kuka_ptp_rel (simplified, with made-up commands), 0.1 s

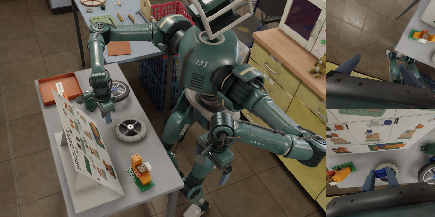R joints 92 29 -92 96 -85 90 69, 458 -98 171, -5 0 -100, -5 -100 1, 30. L joints 122 86 -100 123 104 -107 39, 322 371 278, 0 0 -100, 0 -100 0, 110. Torso joints 419. Base. Camera 811 729 1129, -43 -55 -71, -82 57 5

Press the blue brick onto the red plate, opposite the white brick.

R: PTP_REL {A1 -0.21, A2 -4.23, A3 0.18, A4 -3.27, A5 0.01, A6 -0.06, A7 0.83}
R: GRIP(20.0)
